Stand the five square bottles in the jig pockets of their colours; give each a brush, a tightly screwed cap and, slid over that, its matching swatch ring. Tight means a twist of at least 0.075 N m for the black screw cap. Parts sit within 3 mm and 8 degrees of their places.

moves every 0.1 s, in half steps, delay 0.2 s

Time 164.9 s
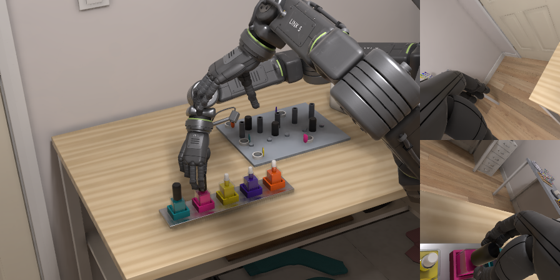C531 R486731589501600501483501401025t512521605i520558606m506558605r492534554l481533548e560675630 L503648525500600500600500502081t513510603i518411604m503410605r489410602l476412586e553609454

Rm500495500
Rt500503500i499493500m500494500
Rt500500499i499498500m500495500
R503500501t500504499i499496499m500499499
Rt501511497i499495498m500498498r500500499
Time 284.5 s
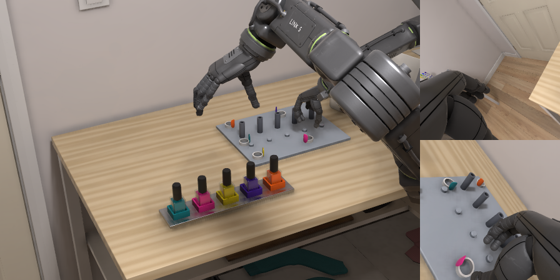C531 R557733661500600500429500571038t513514604i520565605m505564605r491534555l482533550e643667667 L503648525500600500600500502081t513510603i518411604m503410605r489410602l476412586e553609454

hold
R501496497
hold
hold
R501498497
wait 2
R502512499
R502526499
R502544499
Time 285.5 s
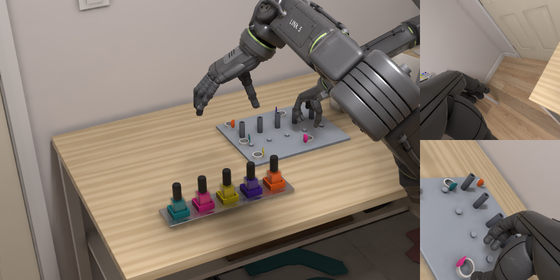C531 R557733661500600500429500570038t513514604i520565605m505564605r491534555l482533550e643667667 L503648525500600500600500502081t513510603i518411604m503410605r489410602l476412586e553609454

R502552499
R502550499
R503542498
R502530496
R503520498t500503500i500498500m500498500
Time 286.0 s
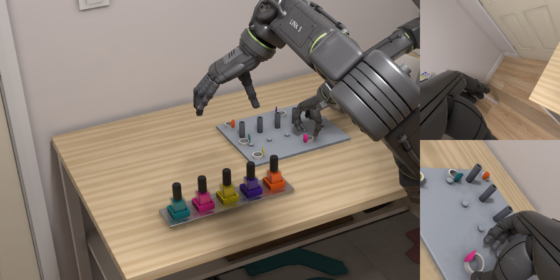C531 R557741661500600500429500570038t513514604i520565605m505564605r491534555l482533550e640668668 L503648525500600500600500502081t513510603i518411604m503410605r489410602l476412586e553609454

R502512499t500505500i500496500m500496500
Rt500505500m500496500
R501504497t500505500i500496500m500496500
Rt500504500i500496500m500496500
Rt500504500m500496500
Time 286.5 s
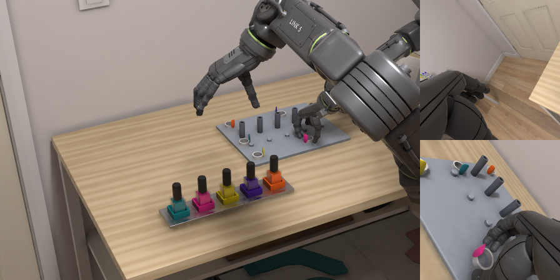C531 R557745661500600500429500570031t513518604i520562605m505561605r491534555l482533550e639669668 L503648525500600500600500502081t513510603i518411604m503410605r489410602l476412586e553609454

Rt500505500i500497500m500496500
Rt500505500i500496501m500496501
Rt501503500m500498501
R501490502t501501499i500496500m500501500
R501470502i500493499
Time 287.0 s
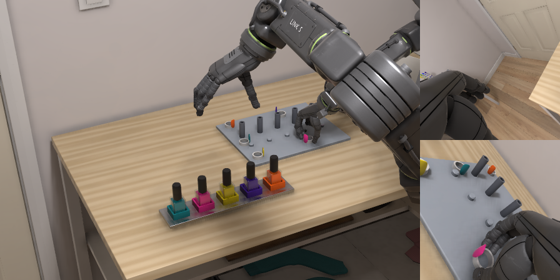C531 R557745661500600500429500570025t512519605i520557605m505557605r491534555l482533550e638669668 L503648525500600500600500502081t513510603i518411604m503410605r489410602l476412586e553609454

R500438500t500504499i500497499m500497499
R502402499t501510499i499496499m500495499r500500499l501500499
R490390483500494500500t501509499i499499499r500500497l501500498
R466400460500482500500i499497499m500497499
R441426433500472500500m500496499l500500498
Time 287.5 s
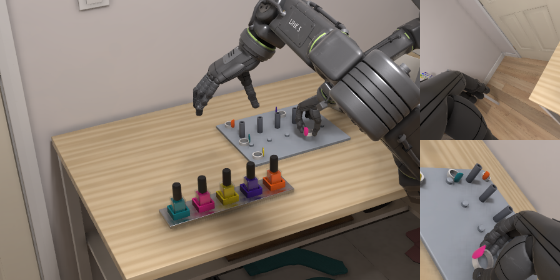C531 R557738661500600500429500571023t512519605i520554605m505555605r491534555l482533550e642667668 L503648525500600500600500502081t513510603i518411604m503410605r489410602l476412586e553609454

R420454415500462500500t500509498i499495499r500500498l500500498e411478512 Le500500500
R409472403500458500500r500500498e388474507
R404484397500454500500t500510498m500495498r500500498l501501498
R405488394500454500500r500500498
R405488394498454501500t501509498
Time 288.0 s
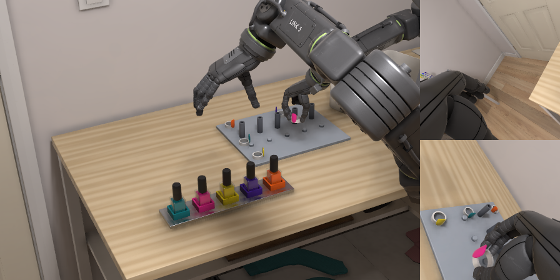C531 R546723649500600500417500556022t512520605i520554605m505556606r491534552l482533547e632664669 L503648525500600500600500502081t513510603i518411604m503410605r489410602l476412586e553609454

R405488394499454503500r500501498l500501499
R405490394499454503500e382482471
R402490393499454503500
R402488393498454501500
R403488395498454501500
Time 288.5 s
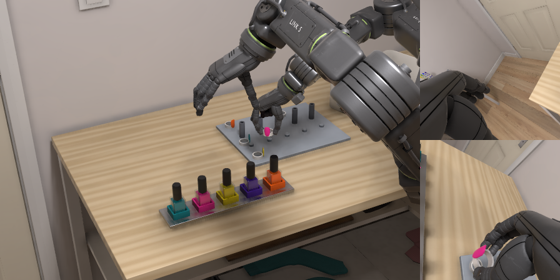C531 R526721629500600500404500527022t512520605i520554605m505555605r492534549l482534545e607660667 L503648525500600500600500502081t513510603i518411604m503410605r489410602l476412586e553609454

R403490395498454501500e391488440
R403492395499454503500
R403494395499454503500
R405498398499456503500
R412506406499460503500
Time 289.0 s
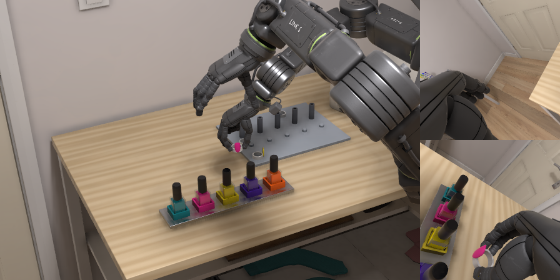C531 R506719608501600500400501495022t512520605i520554605m505555605r492535549l482534544e585657657 L503648525500600500600500502081t513510603i518411604m503410605r489410602l476412586e553609454

R427512423499466503500
R447518443499474503500
R468518466
R486512485498492501500
hold
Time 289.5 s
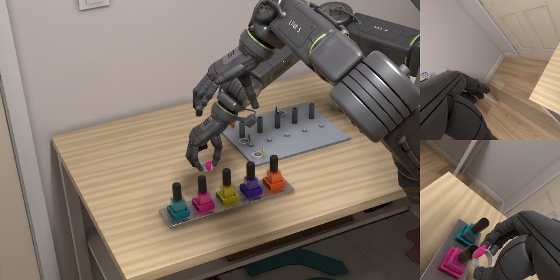C531 R489721590500600500405500469022t512520605i520554605m505555605r492535549l482534544e568660643 L503648525500600500600500502081t513510603i518411604m503410605r489410602l476412586e553609454

R500500500
hold
hold
R503504498
R503508498
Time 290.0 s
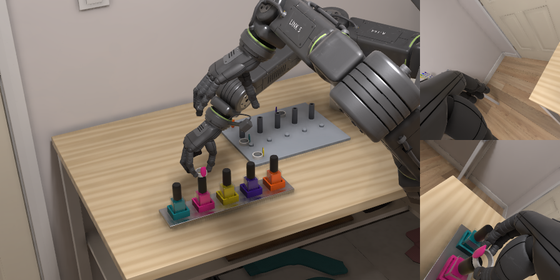C531 R486722588500600500406500465022t512520605i520554605m505555605r492535549l482534544e566661641 L503648525500600500600500502081t513510603i518411604m503410605r489410602l476412586e553609454

R503512498e498502497
R502514499e493502492
R502518499
R503522501
R503532501
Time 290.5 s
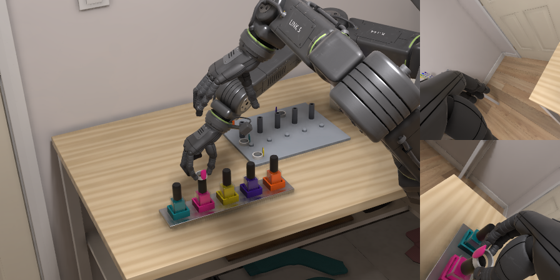C531 R486724588500600500406500466022t512520605i520554605m505555605r492535549l482534544e566662641 L503648525500600500600500502081t513510603i518411604m503410605r489410602l476412586e553609454

R503540501
R503542501
R503536501
R503526501
R503516501
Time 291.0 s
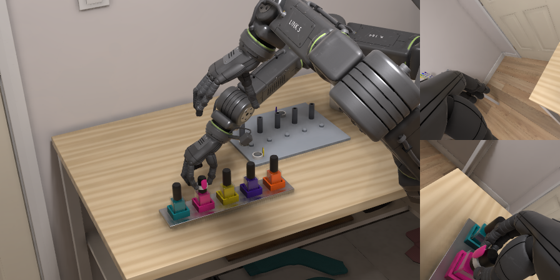C531 R486732588500600500406500465022t512520605i520554605m505555605r492535549l482534544e565665640 L503648525500600500600500502081t513510603i518411604m503410605r489410602l476412586e553609454

R503508501
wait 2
Rt501505499i500498499m500497499
R503500501t500499500i500499500m500499500
Ri500501500m500501500
R503498501t500499500i500502500m500502500
R503492501t500498500i500503500m500503500
R502482499t500497500i500503500m500503500
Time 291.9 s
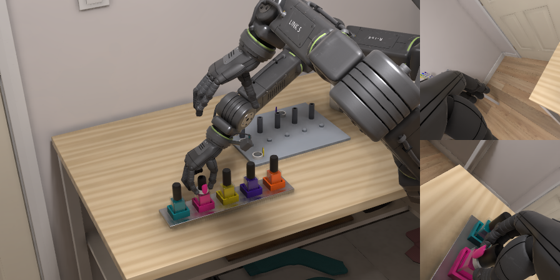C531 R486734588500600500406500466024t512518605i520554605m505555605r492535549l482534544e565667639 L503648525500600500600500502081t513510603i518411604m503410605r489410602l476412586e553609454

R502468499t500495500i500508500m500507500r500500502l500500501
R504452502t501497500
R516438518500494500500t501499500i500505500m500504500r500498503l501498503e517462520
R529428541500488500500r500498503l501498503
R548440571500480500500l500499503
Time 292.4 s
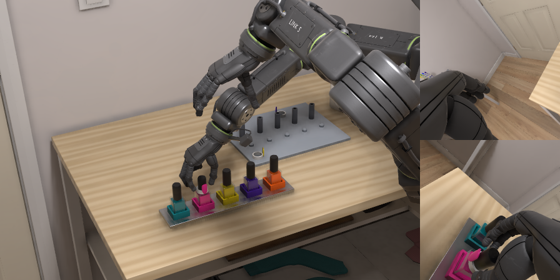C531 R486730588500600500406500465035t512514605i520562605m505562605r492534550l482534545e566665640 L503648525500600500600500502081t513510603i518411604m503410605r489410602l476412586e553609454

R563458595500474500500r500500502
R572478611500470500500
R576492618500468500500t500499500i500501500m500501500l500500502
R576498618500468500500r500501501e597516567
R576500618500468500500e594518558
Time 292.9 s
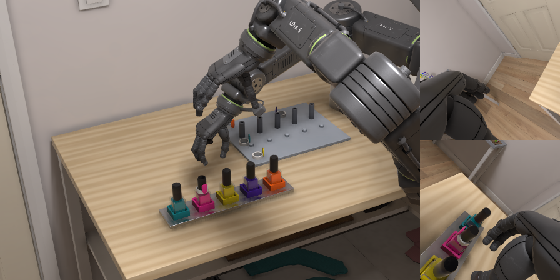C531 R495720601500600500411500454036t513515605i520564605m505564605r492533554l482533549e577660652 L503648525500600500600500502081t513510603i518411604m503410605r489410602l476412586e553610454

R578500617500466500500r500501501e588522549
R579504618499466498500e586522541
R579510618501466497500
R574520614499468498500
R559540590500474500500
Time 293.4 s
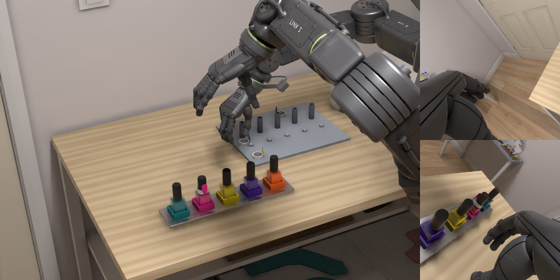C531 R510720624499600500424499435038t513514605i520564605m505564605r492534555l482533550e597664664 L503648525500600500600500502081t513510603i518411604m503410605r489410602l476412586e553609454

R543560563500482500500
R525564534
R511556514
R505536504
hold
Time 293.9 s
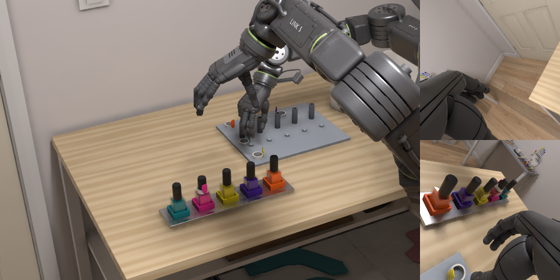C531 R521728641499600499436499423038t513514605i520564605m505564605r492534555l482533550e607670667 L503648525500600500600500502081t513510603i518411604m503410605r489410602l476412586e553609454

hold
hold
hold
R501512497
R501526497
R502542496
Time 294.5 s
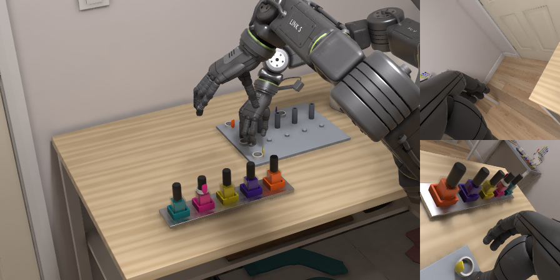C531 R522733642500600500436499423038t513514605i520564605m505564605r492534555l482533550e607672667 L503648525500600500600500502081t513510603i518411604m503410605r489410602l476412586e553609454

R502550496e490516495
R502550499e487514494
R502544499
R502532499
R502520499t500503500i500497500m500497500
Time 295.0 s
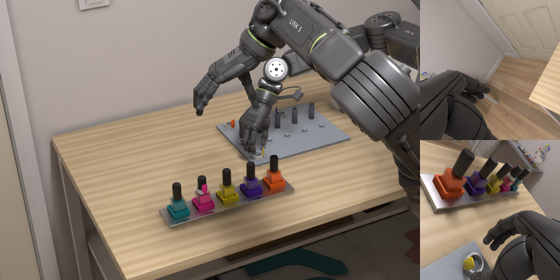C531 R522740642500600500436499423038t513514605i520564605m505564605r492534555l482533550e605674666 L503648525500600500600500502081t513510603i518411604m503410605r489410602l476412586e553609454

R502510499t500506500i500495500m500495500
R502506499i500495500m500495500
Rt500505500i500494500m500495500
Rt500505500i500494500m500495500
Rt500505500i500494500m500495500
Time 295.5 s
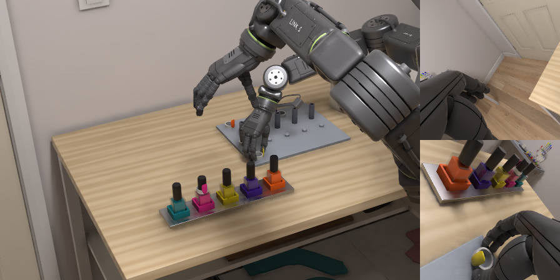C531 R522745642500600500436499423030t513518605i520560605m505560605r492534555l482533550e604676665 L503648525500600500600500502081t513510603i518411604m503410605r489410602l476412586e553609454

Rt500506500i500494500m500495500
Rt500502500i500499500m500494500
Rt500506498i499498499m500499499
R502490499t500511497i499496498m500498498r500500498l501500498
R502466499t500512497
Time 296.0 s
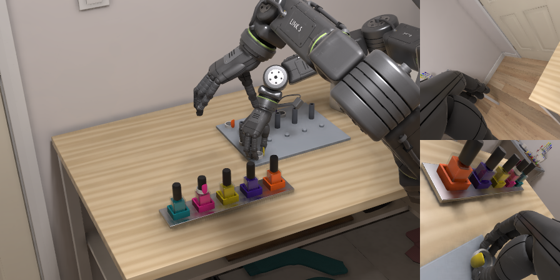C531 R522745642500600500436500423023t513519606i520554606m506554606r492534555l482533550e604676665 L503648525500600500600500502081t513510603i518411604m503410605r489410602l476412586e553609454

R502432499m500496499r500500497
R503396498t501509498i499495499l501500498
R498382489500506500500r500500498
R492392475500516500500m499495498r500500498l500500498e509450506
R483418457500530500500e497456502
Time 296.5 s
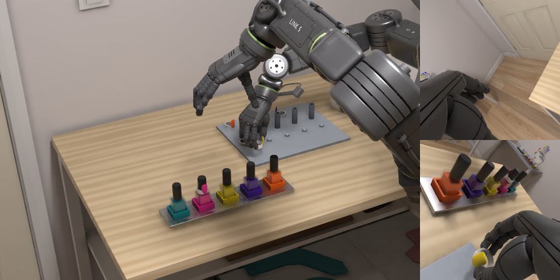C531 R522734642499600500436499423022t512521605i520555605m506555606r492534552l483533548e606673666 L503648525500600500600500502081t513510603i518411604m503410605r489410602l476412586e553609454

R477448444500540500500r500500498l500500498
R472468435500548500500
R471480429498550501500
R470486427498552501500
R471490426498552501500r500501499l500501499
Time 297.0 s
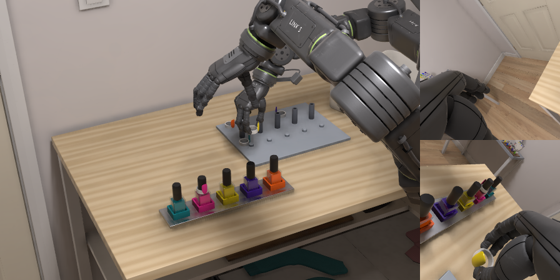C531 R518721633500600501420500440022t512521605i520555605m505555605r492534550l482533545e606665667 L503648525500600500600500502081t513510603i518411604m503410605r489410602l476412586e553610454

R470492424498552501500
R471494426498552501500
R470494427498552501500
R470494427498552501500r499501499l500501499
R470496427500554500500
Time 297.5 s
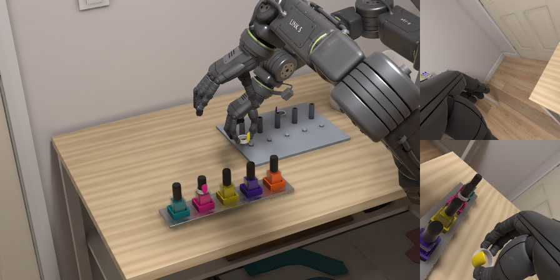C531 R511719618500600500404500472022t512521605i520555605m505555605r492535549l482534544e598661664 L503648525500600500600500502081t513510603i518411604m503410605r489410602l476412586e553609454

R470498427501554502500
R470502427501554502500e417502445
R470506427499552503500e419500439
R474512434499548503500
R478516445498540501500
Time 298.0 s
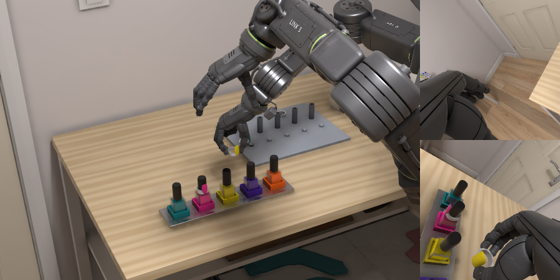C531 R505719604500600500400500509022t512521605i520555605m505555605r491535548l482535544e583661656 L503648525500600500600500502081t513510603i518411604m503410605r489410602l476412586e553609454

R486516462500528500500
R492510479500516500500
hold
hold
hold
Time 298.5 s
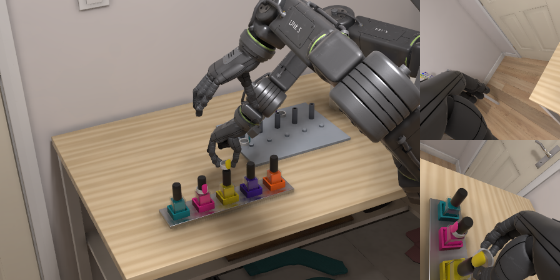C531 R500722595500600500405500531022t512521605i520555605m505555605r491535548l482535544e571662646 L503648525500600500600500502081t513510603i518411604m503410605r489410602l476412586e553609454

hold
hold
hold
R503500501
R504500502
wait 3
R504502500
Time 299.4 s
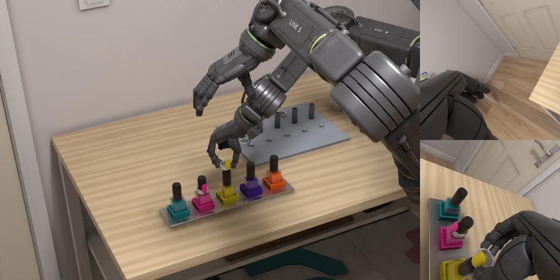C531 R501723595500600500405500531022t512521605i520555605m505555605r491535548l482535544e570662646 L503648525500600500600500502081t513510603i518411604m503410605r489410602l476412586e553609454

R506506499
R506510499
R503514498
R502518499
R502522499
R503532501
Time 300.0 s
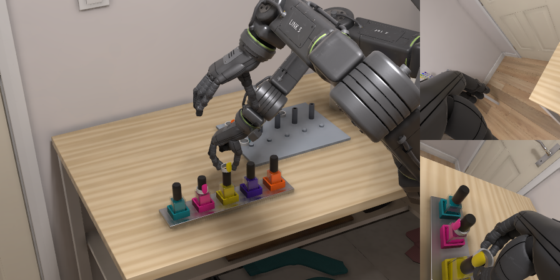C531 R501724595500600500405500531022t512521605i520555605m505555605r491535548l482535544e570663646 L503648525500600500600500502081t513510603i518411604m503410605r489410602l476412586e553609454

R503540501
R503542501
R503536501
R503526501
R503516501
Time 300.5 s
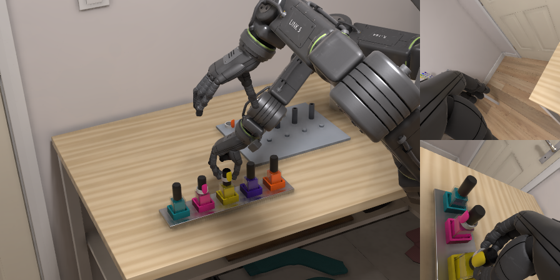C531 R501732595500600500405500531022t512521605i520555605m505555605r491535548l482535544e570667645 L503648525500600500600500502081t513510603i518411604m503410605r489410602l476412586e553609454

hold
hold
hold
Rt500507499i500496499m500497499
R502498499t500502500i500499500m500499500
Rt500499500i500501500m500501500
